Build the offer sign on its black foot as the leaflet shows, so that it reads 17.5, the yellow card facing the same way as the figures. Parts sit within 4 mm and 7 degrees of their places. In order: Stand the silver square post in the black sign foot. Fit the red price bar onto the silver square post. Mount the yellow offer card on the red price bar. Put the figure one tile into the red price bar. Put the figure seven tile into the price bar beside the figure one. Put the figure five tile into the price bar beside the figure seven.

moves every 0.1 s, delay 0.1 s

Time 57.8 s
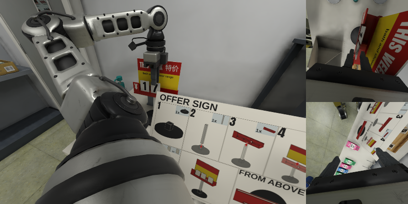C536 R586526262500600500467500594110e572484193 L504555357500600501537499593020e437511333 E571536

L503484497
L510477493500499500500
L527485481499498500500
L542496472499497500500e531494522
L546502472499497501500e536492522
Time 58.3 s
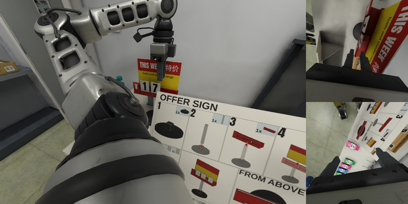C536 R586526262500600500467500594110e572484193 L515548350500600501534499594020e445509339 E571536

L544505474499497500500e538488517
L544510479499498500500e538480509
L546515486e541474503
L548521494e545477502
L549529504500501499500e548485504
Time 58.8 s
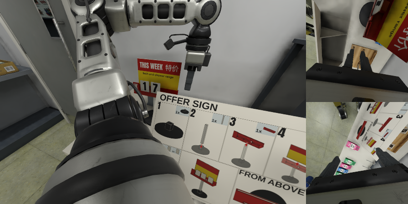C536 R586526262500600500467500594110e572484193 L536553341498600500531501595020e463500343 E571536

L548536513500502499500e550493505
L547539519500503498500e549500505
L542540519500503498500
L532542516
L521540512501502499500
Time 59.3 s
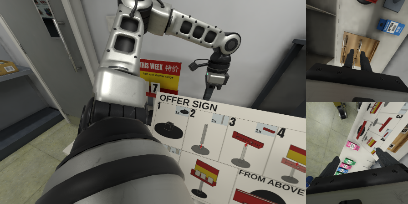C536 R586527262500600500467500594110e572484193 L560573348499600499535501594020e489497345 E571536

L510532506
L503522502
hold
hold
L500500500
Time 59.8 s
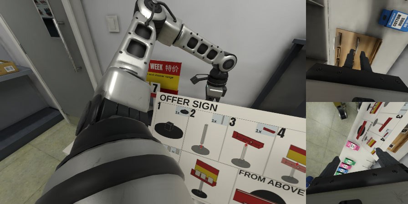C536 R586527262500600500467500594110e572484193 L564585350500600500536500593020e498502347 E571536

hold
L500504500
L500513501
L500519501
L500520501
L500516500499501500500
